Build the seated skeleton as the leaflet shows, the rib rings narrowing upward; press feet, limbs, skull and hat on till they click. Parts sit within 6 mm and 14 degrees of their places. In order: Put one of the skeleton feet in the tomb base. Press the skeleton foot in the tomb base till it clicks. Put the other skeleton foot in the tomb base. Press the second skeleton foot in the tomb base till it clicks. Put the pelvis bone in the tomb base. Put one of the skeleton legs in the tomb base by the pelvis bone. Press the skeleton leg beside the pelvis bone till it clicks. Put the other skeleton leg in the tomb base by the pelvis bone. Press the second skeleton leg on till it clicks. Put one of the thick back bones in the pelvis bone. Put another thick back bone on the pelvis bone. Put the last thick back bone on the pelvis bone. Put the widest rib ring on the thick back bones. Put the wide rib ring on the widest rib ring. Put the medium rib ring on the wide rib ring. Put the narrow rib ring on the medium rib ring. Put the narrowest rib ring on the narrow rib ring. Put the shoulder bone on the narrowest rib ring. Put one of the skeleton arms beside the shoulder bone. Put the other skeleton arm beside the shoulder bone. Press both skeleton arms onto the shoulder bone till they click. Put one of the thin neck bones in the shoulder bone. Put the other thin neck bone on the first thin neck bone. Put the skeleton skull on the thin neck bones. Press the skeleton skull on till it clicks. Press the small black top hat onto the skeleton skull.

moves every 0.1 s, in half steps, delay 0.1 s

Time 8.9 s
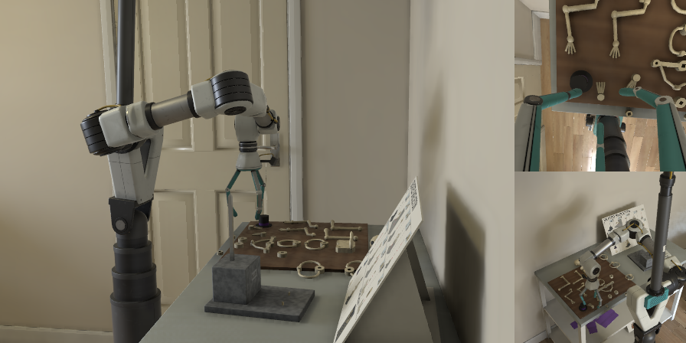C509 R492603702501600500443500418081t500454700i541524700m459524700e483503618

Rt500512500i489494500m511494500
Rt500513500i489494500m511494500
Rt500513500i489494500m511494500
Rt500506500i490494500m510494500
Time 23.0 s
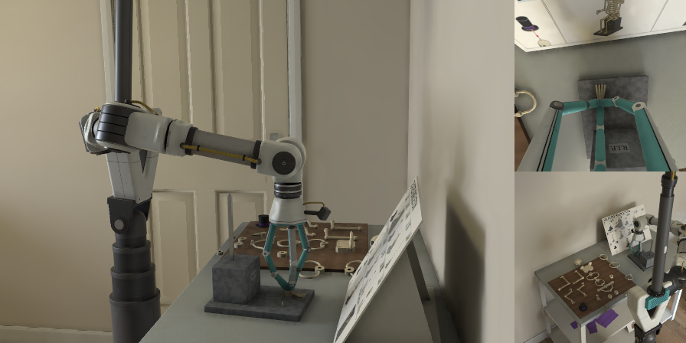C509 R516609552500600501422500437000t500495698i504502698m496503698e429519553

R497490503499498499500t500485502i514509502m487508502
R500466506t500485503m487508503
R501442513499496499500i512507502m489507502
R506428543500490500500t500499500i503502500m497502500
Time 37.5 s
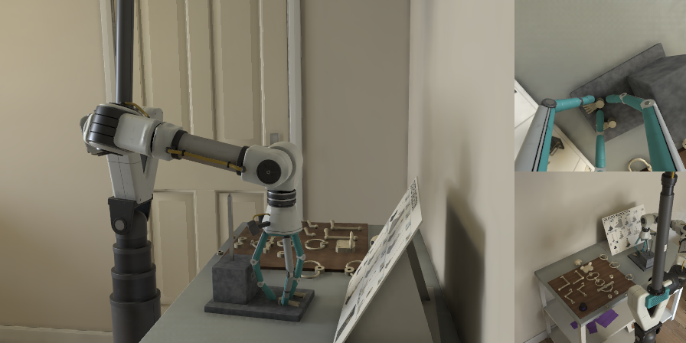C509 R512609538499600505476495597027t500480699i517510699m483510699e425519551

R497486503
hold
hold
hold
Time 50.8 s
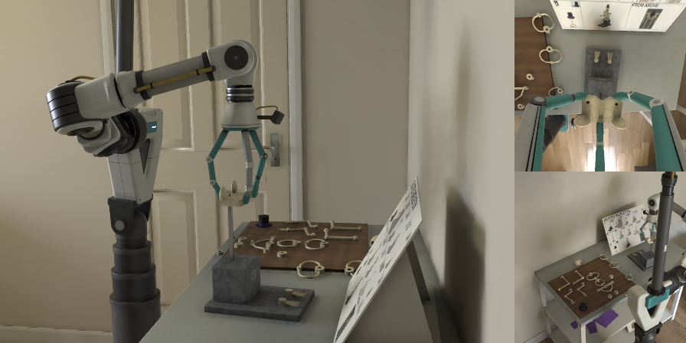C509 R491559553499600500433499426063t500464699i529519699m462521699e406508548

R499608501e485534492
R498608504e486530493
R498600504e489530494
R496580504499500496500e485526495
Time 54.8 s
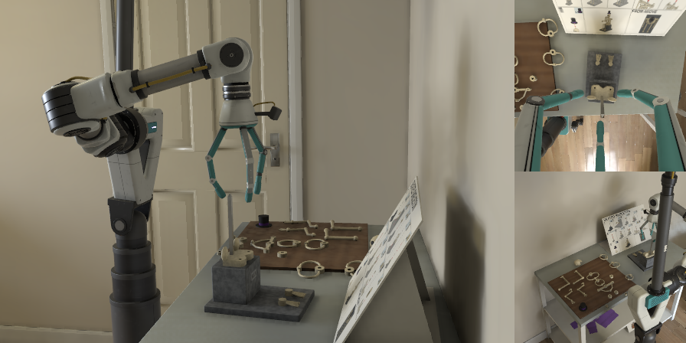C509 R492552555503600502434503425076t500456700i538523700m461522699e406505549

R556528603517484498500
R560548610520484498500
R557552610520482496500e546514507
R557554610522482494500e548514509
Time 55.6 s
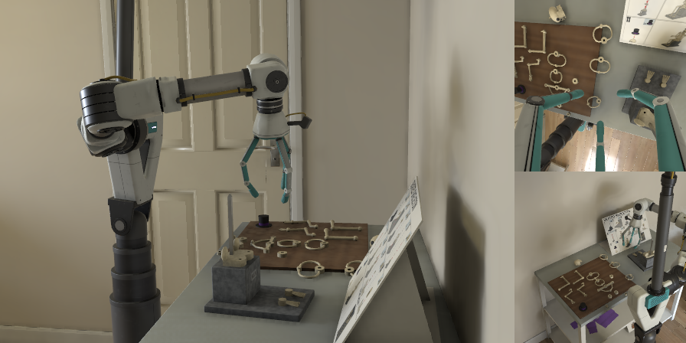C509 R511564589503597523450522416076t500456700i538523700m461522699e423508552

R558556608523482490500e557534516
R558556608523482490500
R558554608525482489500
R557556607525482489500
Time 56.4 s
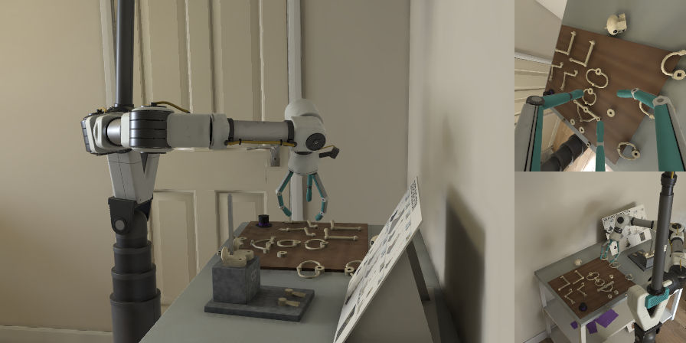C509 R532584628505586551473550418076t500456700i538523700m461522699e445522560

R558556608521486487500
R557558610521486487500
R553558605518488487500
R544558598516490488500
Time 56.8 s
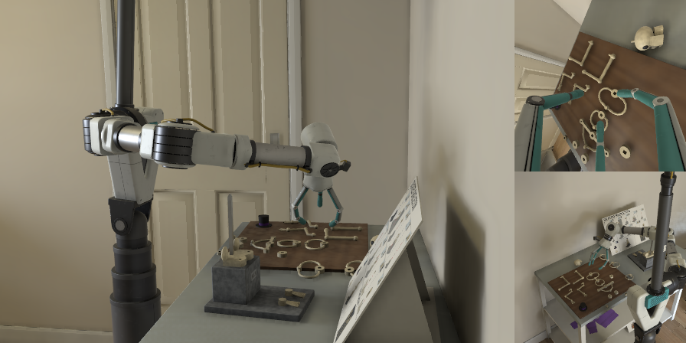C509 R543594647505578562484562423076t500456700i538523700m461522699e456531568

R529552578513494491500
R515544556507496493500
R505526533504498496500
R500512516
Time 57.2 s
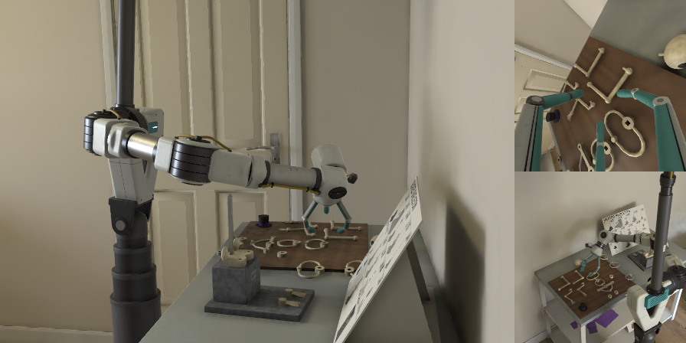C509 R549603662506573568492569428076t500456700i538523700m461522699e463541576

R500502506
hold
hold
hold
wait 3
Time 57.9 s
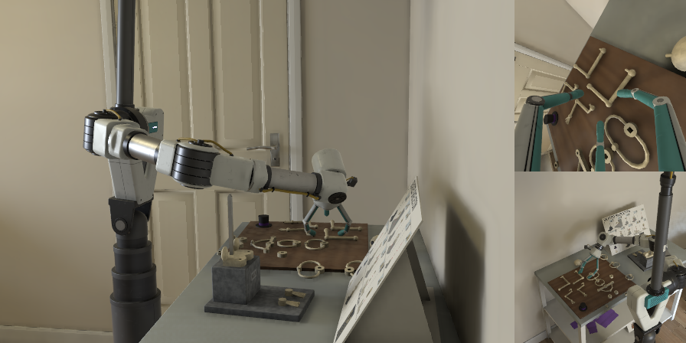C509 R549605664506572569493569428076t500456700i538523700m461522699e464543577

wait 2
Rt500506500i495497500m505497500
Rt500511500i490494500m510494500
R499500501t500512500i490493500m510494500
Rt500513500i489493500m510494500
Rt500513500i489493500m510494500
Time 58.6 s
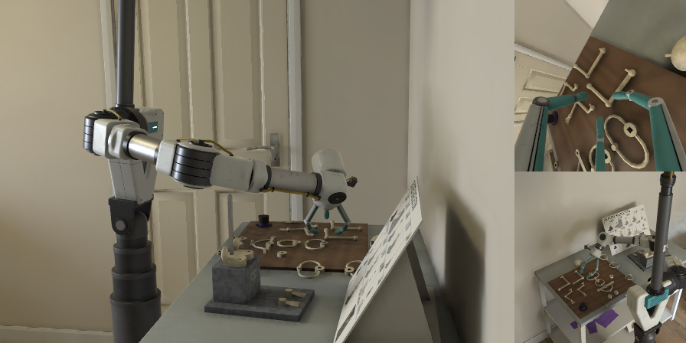C509 R549605664506572569493569428053t500468700i528516700m471517700e463543577

Rt500512500i489494500m511494500
Rt500506500i495497500m509495500
Rt500503500i496498500m504497500
Rt500504499i496498499m503498499
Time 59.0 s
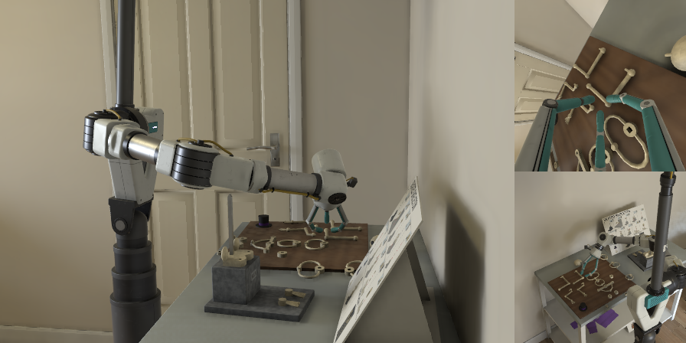C509 R549605664506572569493569428026t500481700i518510700m483510700e463543577

Rt500501500i498499500m501499500
Rm501500500
hold
R498498504
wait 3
R498504507
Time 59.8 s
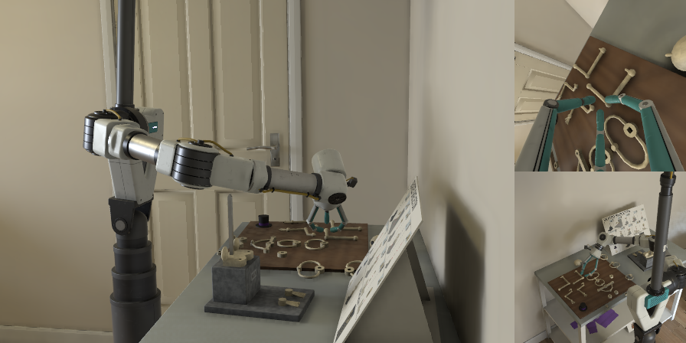C509 R549605664506572569493569428023t500482700i515509700m485509699e464543577

R499514520
R500524530
R499530535
R499530535e513512518
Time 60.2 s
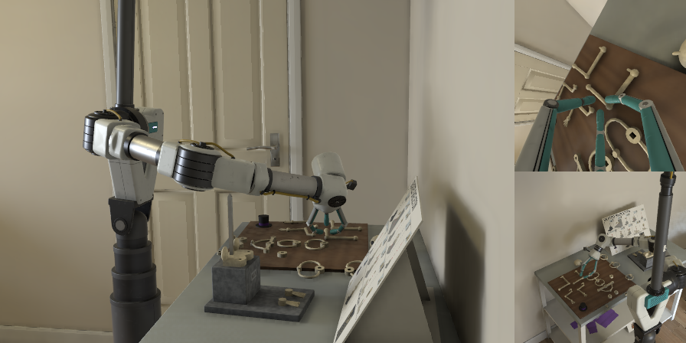C509 R549608667506572569493569428023t500482700i515509700m485509699e464544578

R500528530
R500520524
hold
Ri501504500
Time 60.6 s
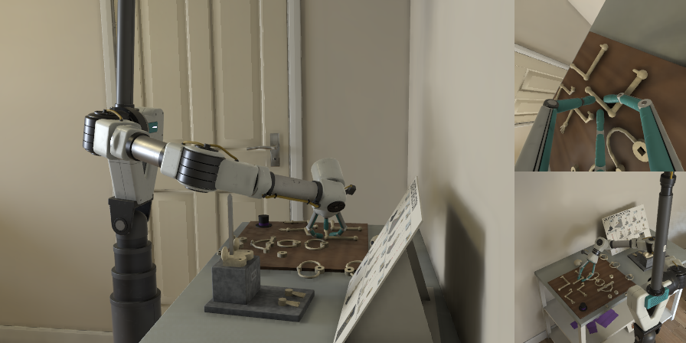C509 R550612672506572569493569428021t500482700i515505699m485509699e466546581

Ri501505500
Ri501506501
Ri501507501
Rt500506500i496502501m504499501
Ri496501501
Rt500506499m504498500
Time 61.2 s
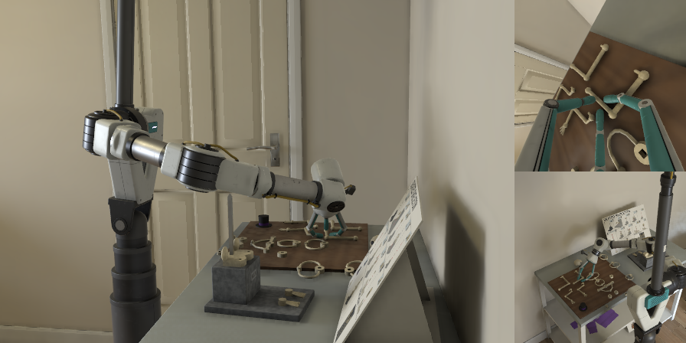C509 R550612672506572569493569428020t500483700i515506699m485508699e466546581

Rt500506500i495500500m505497500
Rt500505500i494500500m505497500
Rt500504500i494500500m501500500
Rt500500499i494500500
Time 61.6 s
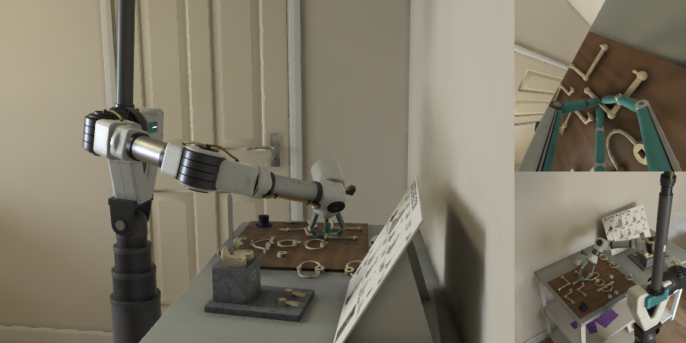C509 R550612672506572569493569428008t500491700i510503699m490505700e466546581

Rt500504499i496500499m506497498
Rt500506498i494499497m509495497
hold
hold
Rt500504499m507497498
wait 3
R499498501
R499496501
R499494501
R499492501
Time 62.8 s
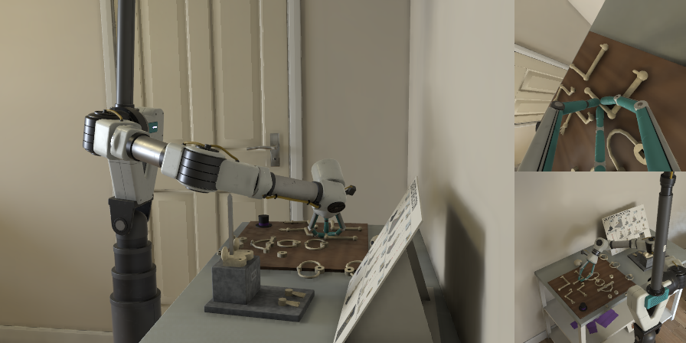C509 R550612672506572569493569428005t500493699i509503699m491505700e467546581

R499490501
R499486501m507495497
R497480503
R496464498500506506500
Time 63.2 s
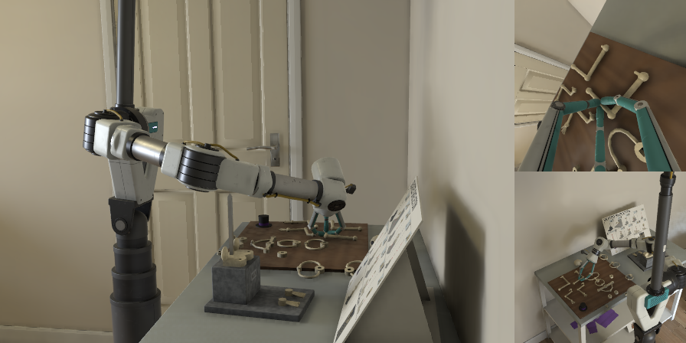C509 R550611672506572569493569428004t500494699i509503699m491505700e466546581

R495446491501516513500m508497497
R487436464501530526500
R477436435502544536500i494498498
R469444407503554546500m507499498
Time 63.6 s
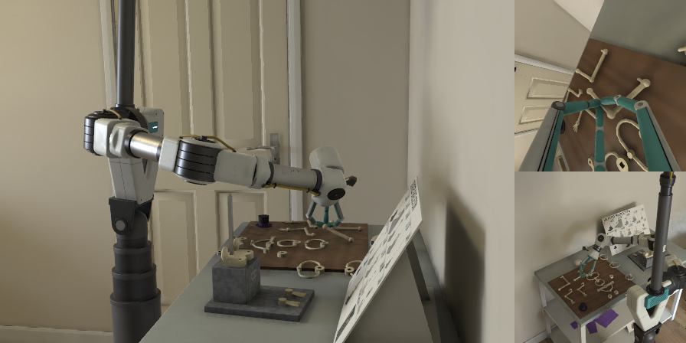C509 R548601666507572569473568431003t500495699i509503699m491504699e463539576

R464454393503558548500m507499498
R463462389504560550500t500502499i494499498m506497498e437460441
R464464390505562551500m506497498e437460446
R464466396505562551500
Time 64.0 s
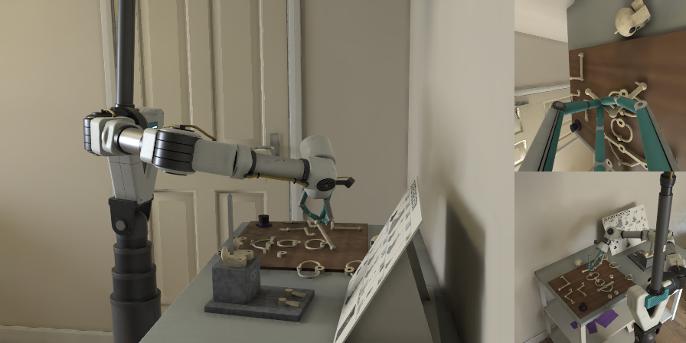C509 R543595649510573567438557447000t500495699i507503698m493503699e455533567

R465468397505562551500i496498499
R466470402505562551500t500500501i500501501m501500501
R468470400507564550500t500502501i498499501m503498501
R468470403508564552500i497499501
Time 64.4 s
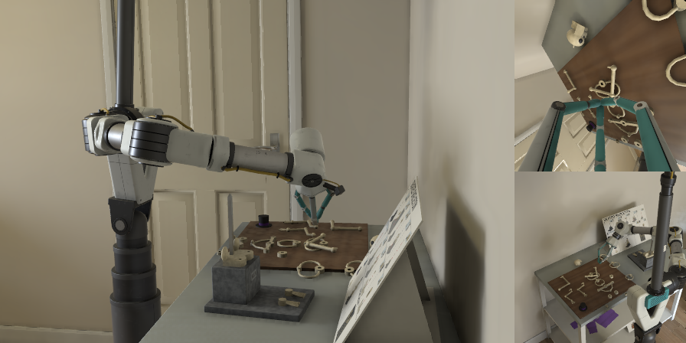C509 R538590631513574566409535478001t500495699i507504699m494504700e444527559

R468470403508564552500i496498500m504498499
R466468404510564550500t500504498i496498498m506497497e450472477
R474474422506552540500t500506498i493496497m508495497e459476483
Rt500506498m508495497
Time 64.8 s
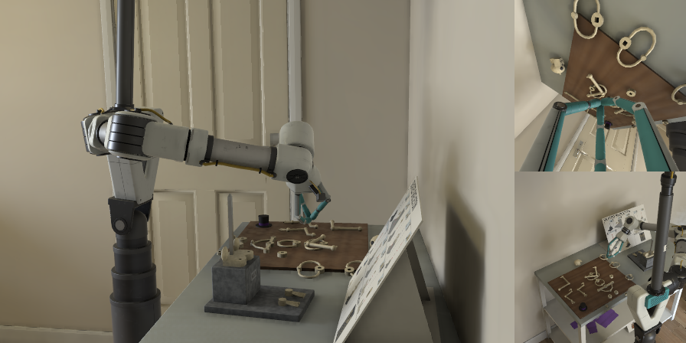C509 R532585614515575564402506517000t500496700i506503700m495503700e434523554

R492494485501512510500
hold
hold
hold
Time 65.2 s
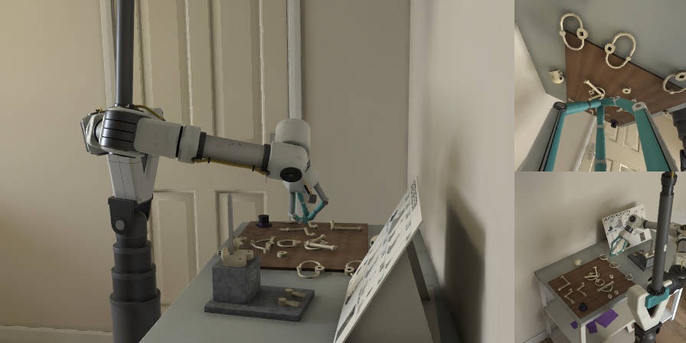C509 R531584610516575564403498526000t500496700i506503700m495503700e430521553

R500504518501510504500t500502499i497498498m504498498
R505512536502522509500t500479503i516509502m484509502
R508520554503538513500t500457503i542524502m457525502
R510522566506548516500t500445501i552530500m446531500
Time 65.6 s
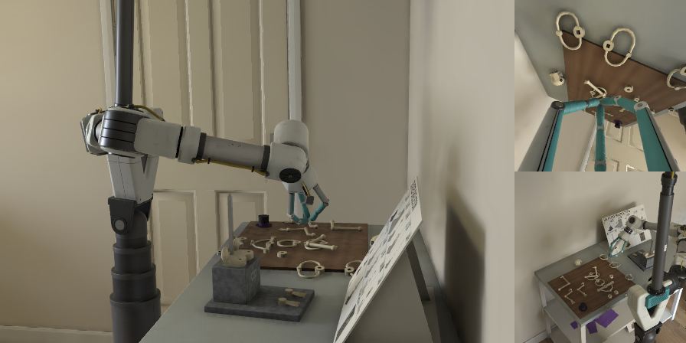C509 R532585613518575563406495533018t500484702i513508701m488508701e430521553

R511524570509556519500t500456497m461522497
R511524570512558519500i518511497
R511526570514558519500
R513528569516558518500e511484506
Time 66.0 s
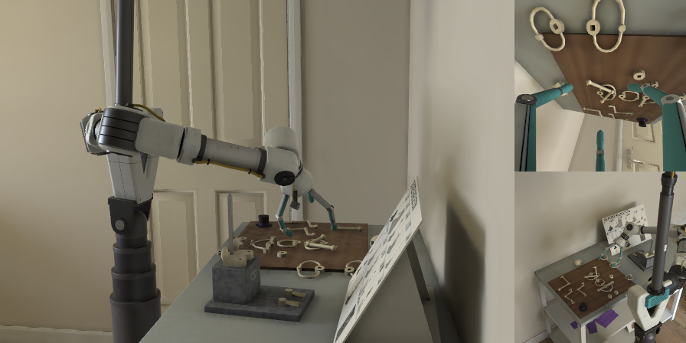C509 R535590624530575559423483561125t500431700i560534700m440535700e429520553

R516532566517558517500e519486510
R519536561516554515500
R517536549513542512500
R516530536509528508500
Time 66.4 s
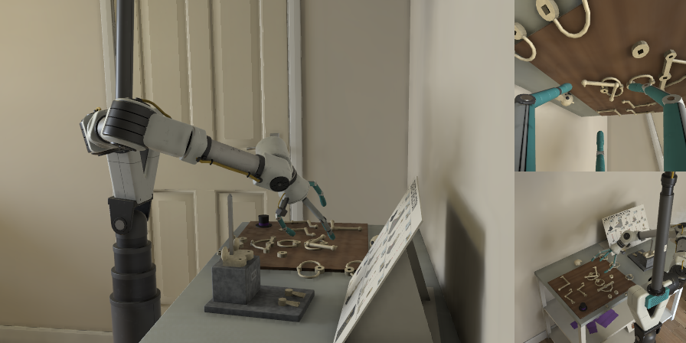C509 R539596634541573554449469580127t500430700i560535699m440535700e433517554

R511518522
hold
hold
R497500503500500500500
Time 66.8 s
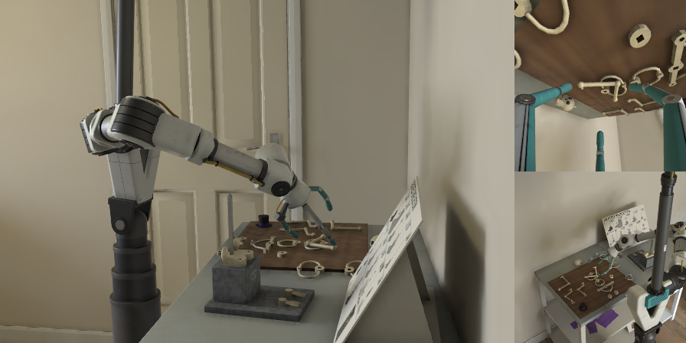C509 R541599638544572553457465584127t500430700i560535699m440535700e436516556

hold
hold
hold
R507492502490496504500t500502500i498498500m502499500
R514490501478490509500t500507500i493495500m507496500
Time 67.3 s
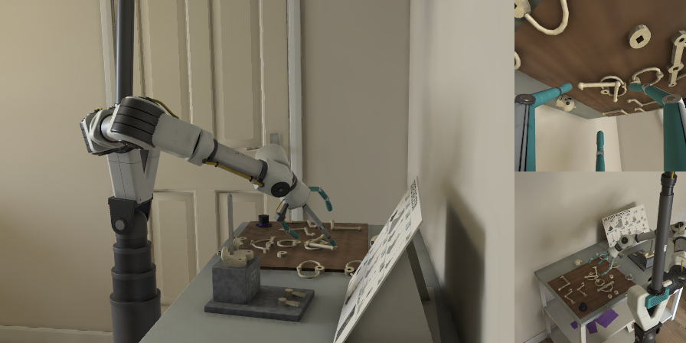C509 R541600638544572553457465583127t500430700i560535699m440535700e436517556

R523486501468486512500t500511500i490494500m510494500
R524486500462484515500t500511500i489494500m510494500
R524484500461482516500t500511500i489494500m510494500
R523484499461482516500t500511500i489494500m510494500e562486549
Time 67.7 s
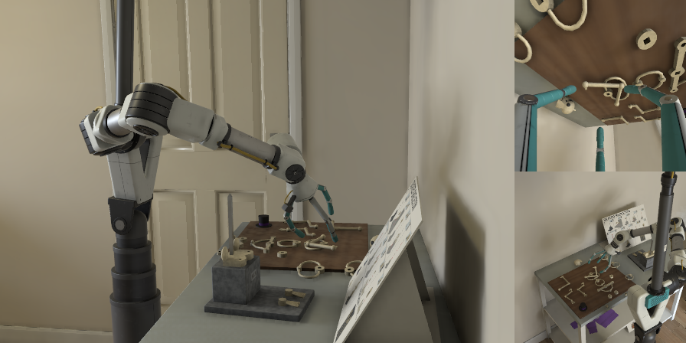C509 R544599637536582544453475585104t500441700i551529699m449529700e445508563

R523486499462480517500t500512500i489494500m510494500e565496555
R523490499463480519500t500512500i490494500m510494500
R524490500463478522500t500512500i490494500m510494500
R523492501463478522500t500512500i490494500m511494500
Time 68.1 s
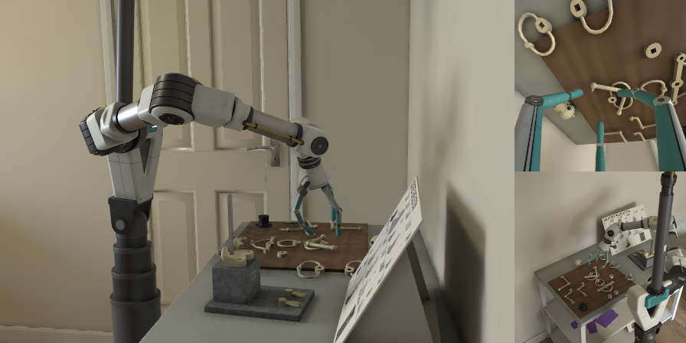C509 R547598635523593528445489583075t500456700i537522699m462522700e456504573

R523500501465478520500t500512500i490494500m511494500e569498581
R520508501468478521500t500513500i490494500m511494500e565514576
R512516505472482520500t500512500i490494500m511494500
R507520505479486516500t500506498i494496498m507496498
